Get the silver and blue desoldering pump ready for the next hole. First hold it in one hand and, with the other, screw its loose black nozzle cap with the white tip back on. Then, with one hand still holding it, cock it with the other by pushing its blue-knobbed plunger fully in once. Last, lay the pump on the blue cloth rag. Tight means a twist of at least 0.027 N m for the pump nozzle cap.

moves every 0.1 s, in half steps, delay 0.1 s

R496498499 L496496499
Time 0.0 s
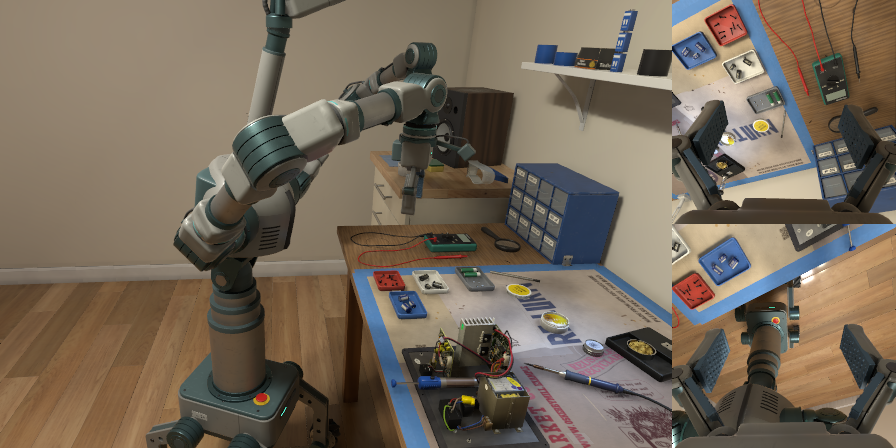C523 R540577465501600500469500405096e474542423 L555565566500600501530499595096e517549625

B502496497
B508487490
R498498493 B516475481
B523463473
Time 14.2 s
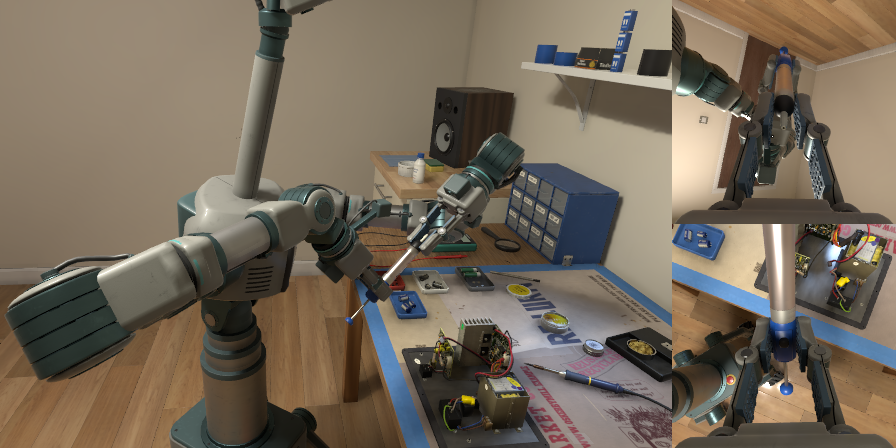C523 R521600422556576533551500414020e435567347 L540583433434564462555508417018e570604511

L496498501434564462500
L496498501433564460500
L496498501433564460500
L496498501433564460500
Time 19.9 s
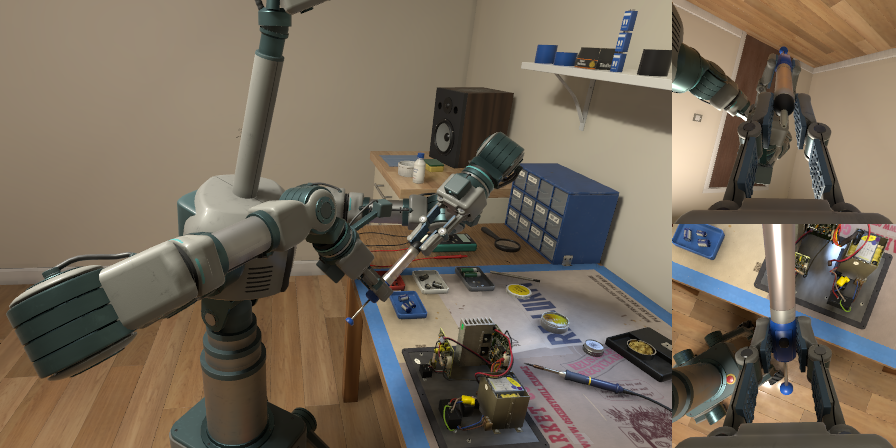C523 R521600422555576533551500414020e435567347 L539583433434564462552503415019e570601514

L497496503429568459500
L497498503429568459500
L497498503429570459500e495518479
L499498501429568459500e498506493
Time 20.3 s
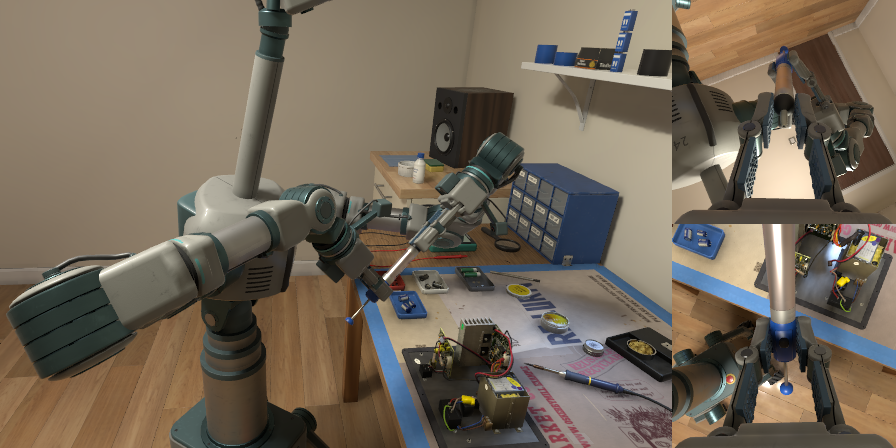C523 R521600422555576533551500414020e436567347 L539583433434564462503452413019e569606509

L497496503427568457500e498504493
L497496503427568457500e499502496
L499498501427570457500e500498500
L499498501430568457500e500502497
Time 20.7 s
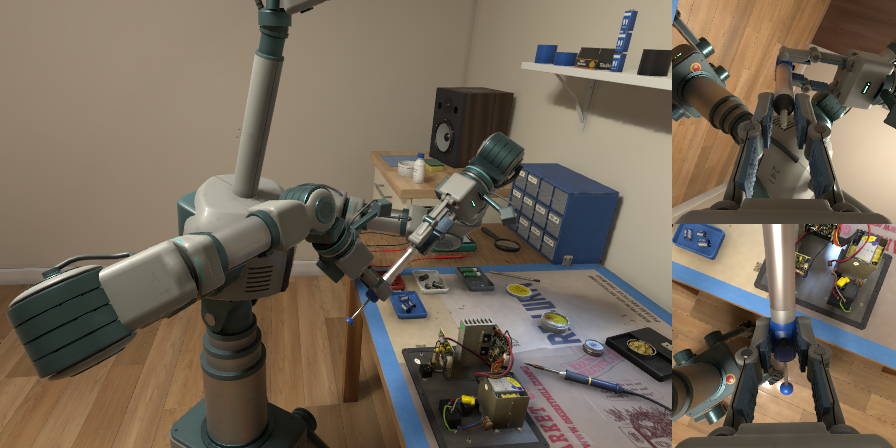C523 R521600422555576533551500414020e435567347 L539583433434564462447423463019e569607508

L499498501441556466500
L497496503457540475500
L497496503474522486507
L497496503491508494506
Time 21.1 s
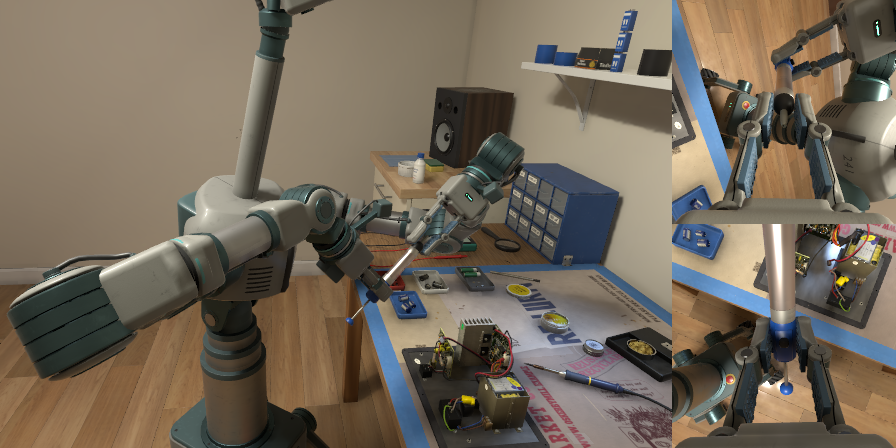C523 R521600421556576533551500414020e436567347 L539583433434564462427434516019e569608506

L499498501499502499500
hold
hold
hold
L497496503500500500511
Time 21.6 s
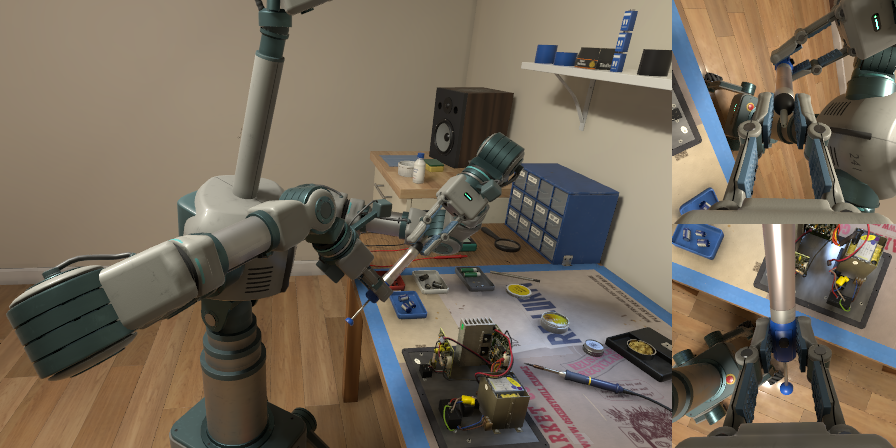C523 R521600421556576533551500414020e436567347 L539583433434564462426435518019e568609506

hold
hold
hold
L501496504
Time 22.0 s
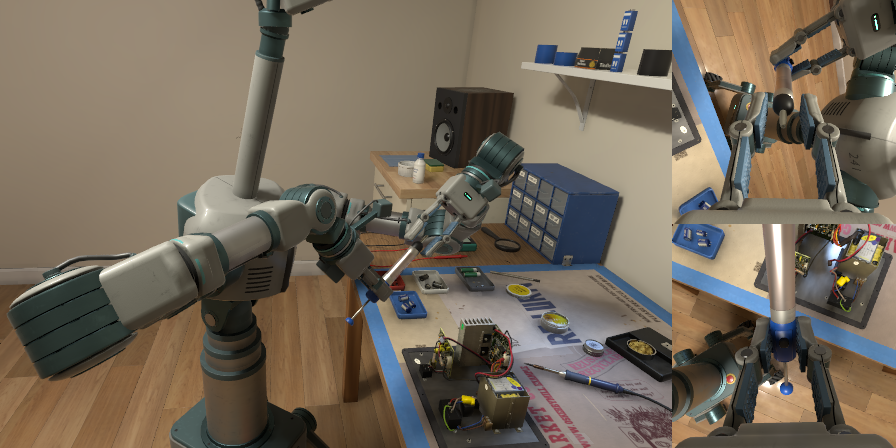C523 R521600422555576533551500414020e436567347 L539583433434564462426435518030e568609506

L509488508
L517478514
L530466521
R499496501501504501500 L536462523
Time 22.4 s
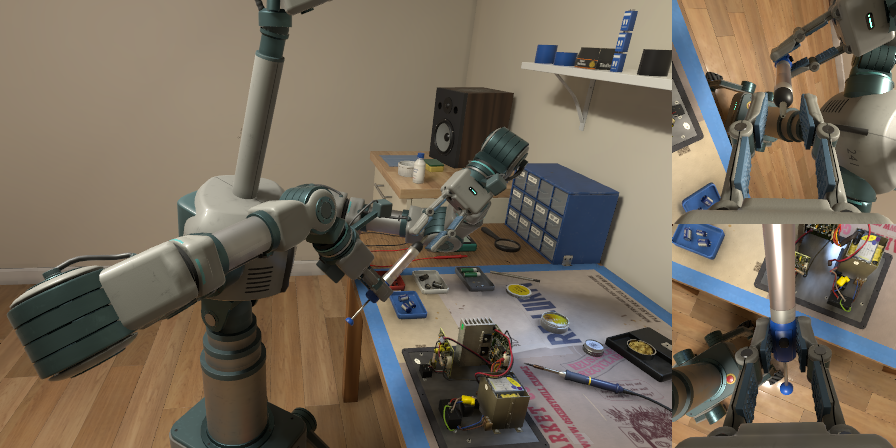C523 R521600422555576533551500414020e436567347 L544579436433564462426435519030e569605507

R499496501509514506500 L529470519
R500496503521528512500 L516482512
R499498504536548521500e497492503 L504490507
R497498503546564527500
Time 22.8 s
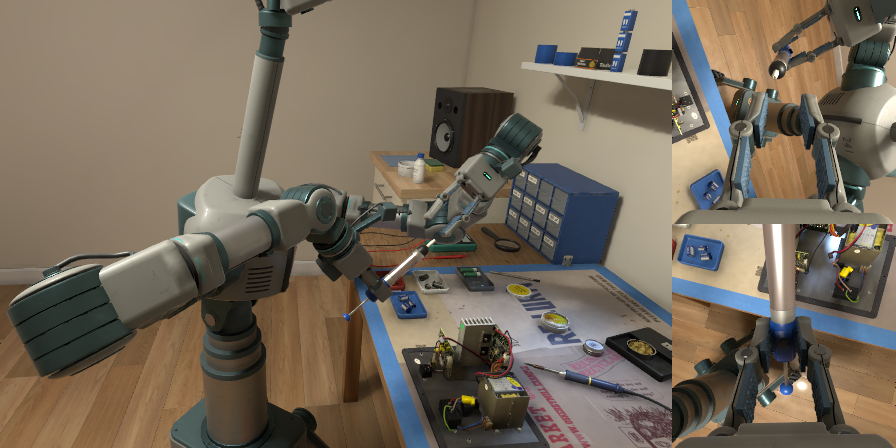C523 R521600422555576533530519406020e435566347 L548574438434564462426435519030e569602507

R497496503553574532500 L496498501501498501500
R499496501556580534500e496484507 L496500501504496501495
R499498501557582536500 L494500500507492504500
R497496503559582534500e492486506 L493500499511488508491
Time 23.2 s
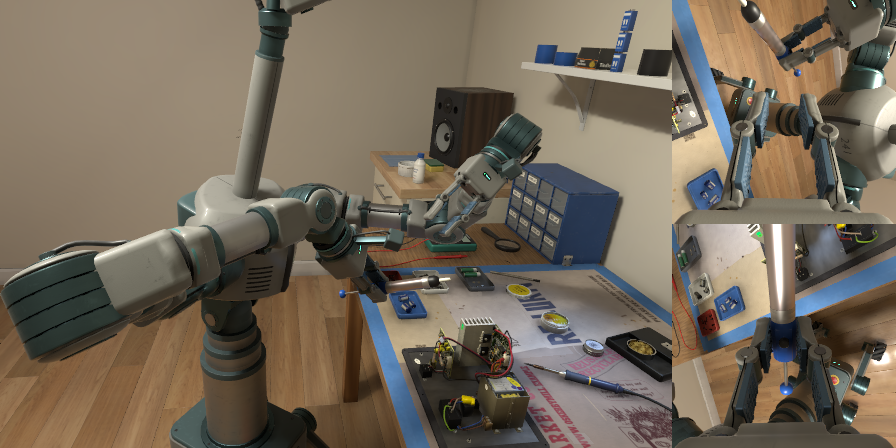C523 R521600421555577533474553419020e434563348 L548575438434565462427434515025e569602507

R497496503559582534500 L491504497516484510500e503494508
R499496501559582534500e503502500 L489504497519482510492e503494508
R500496503559580534500 L486504497523478511500
R499498501559580534500 L486506495524476512488
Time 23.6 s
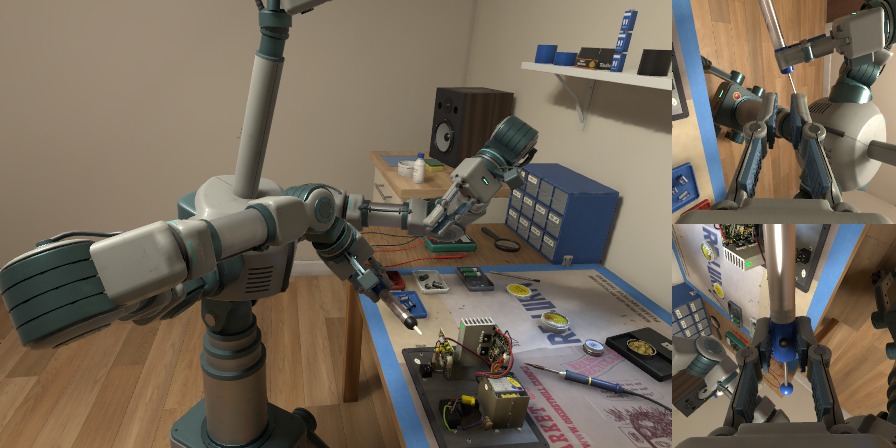C523 R521600422555576533425563481020e432561349 L546576437434565462431428497011e569601509

R499498501559582534500e504502499 L487502496521478512500
R497496503559582534500 L489502497519482510500
R499496501556580534500e506500500 L491502497514484508500
R499496501553572532500e508512494 L493502499510488507500
